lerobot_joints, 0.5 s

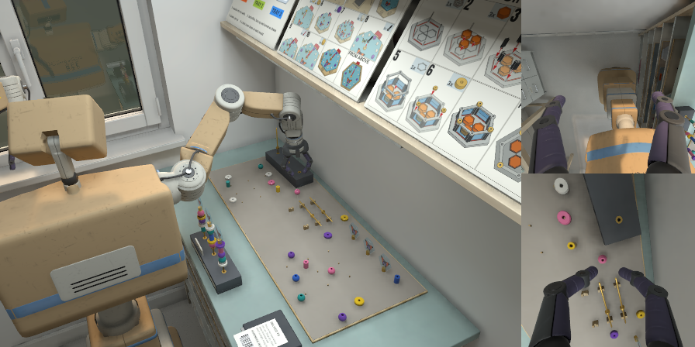R joints 124 37 93 78 67 19 -107, 215 -730 112, 10 -15 -98, -27 -96 11, 31, tips 0 -24 146, 0 24 147. L joints 157 -8 -143 77 -36 75 -89, 398 98 320, 0 0 -100, 0 -100 0, 126, tips 0 75 146, 0 -74 147. Torso joints 473. Base. Camera -953 -87 1001, 77 -32 -56, -42 -91 -5
{"right_j1.pos": 123.6, "right_j2.pos": 37.4, "right_j3.pos": 92.9, "right_j4.pos": 78.5, "right_j5.pos": 67.1, "right_j6.pos": 19.5, "right_j7.pos": -106.6, "right_grip.pos": 24, "right_thumb_x.pos": 0.0, "right_thumb_y.pos": -23.7, "right_thumb_z.pos": 145.7, "right_index_x.pos": 0.0, "right_index_y.pos": 23.6, "right_index_z.pos": 146.9, "left_j1.pos": 156.8, "left_j2.pos": -8.1, "left_j3.pos": -143.3, "left_j4.pos": 77.1, "left_j5.pos": -36.5, "left_j6.pos": 75.5, "left_j7.pos": -89.0, "left_grip.pos": 100, "left_thumb_x.pos": 0.0, "left_thumb_y.pos": 74.6, "left_thumb_z.pos": 146.0, "left_index_x.pos": 0.0, "left_index_y.pos": -74.1, "left_index_z.pos": 146.5, "t1.pos": 473.3, "forward.pos": 0.0, "left.pos": 0.0, "turn_left.pos": 0.0}

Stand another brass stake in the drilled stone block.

{"right_j1.pos": 111.1, "right_j2.pos": 33.8, "right_j3.pos": 90.1, "right_j4.pos": 81.2, "right_j5.pos": 67.1, "right_j6.pos": 26.7, "right_j7.pos": -111.5, "right_grip.pos": 24, "right_thumb_x.pos": 0.0, "right_thumb_y.pos": -23.7, "right_thumb_z.pos": 145.7, "right_index_x.pos": 0.0, "right_index_y.pos": 23.9, "right_index_z.pos": 147.0, "left_j1.pos": 156.8, "left_j2.pos": -8.1, "left_j3.pos": -143.3, "left_j4.pos": 77.1, "left_j5.pos": -36.5, "left_j6.pos": 75.5, "left_j7.pos": -89.0, "left_grip.pos": 100, "left_thumb_x.pos": 0.0, "left_thumb_y.pos": 74.6, "left_thumb_z.pos": 146.0, "left_index_x.pos": 0.0, "left_index_y.pos": -74.1, "left_index_z.pos": 146.5, "t1.pos": 473.3, "forward.pos": 0.0, "left.pos": 0.0, "turn_left.pos": 0.0}
